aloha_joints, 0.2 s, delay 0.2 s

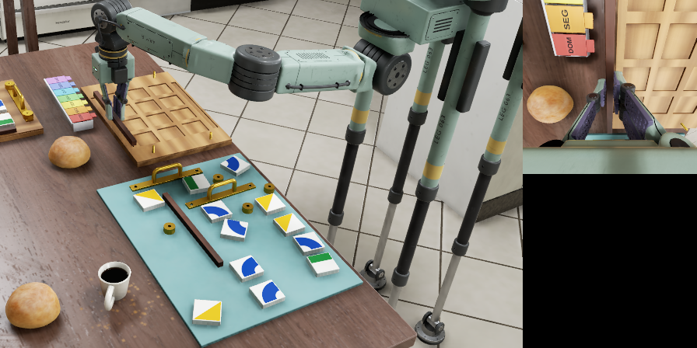R joints -6 99 91 76 81 91 23, 736 -326 64, 0 0 -100, -100 6 0, 11. Torso joints 574. Base. Camera 1369 1023 986, -51 -63 -59, -82 57 11
[-0.101, 1.732, 1.597, 1.332, 1.406, 1.588, 0.400, 0.09, 0.574, 0.000, 0.000, 0.000]

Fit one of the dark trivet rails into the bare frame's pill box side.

[-0.037, 1.717, 1.610, 1.291, 1.418, 1.572, 0.379, 0.06, 0.574, 0.000, 0.000, 0.000]
